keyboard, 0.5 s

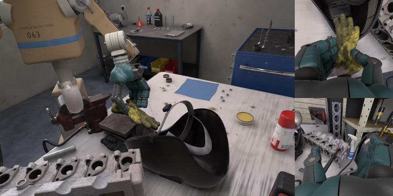R -756 319 508, 61 14 -78, -78 -7 -63, 156, tips 0 -96 181, 43 93 184, 14 93 184, -14 93 184, -43 93 184. L -108 448 673, 12 95 -30, -65 -15 -75, 43, tips 0 36 180, 43 -33 184, 14 -33 184, -14 -33 184, -43 -33 184. Camera 673, -5 53 85, 100 9 0

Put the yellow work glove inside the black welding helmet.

R> a1 L> a24 f3 s40 k1 q3 j1 x15
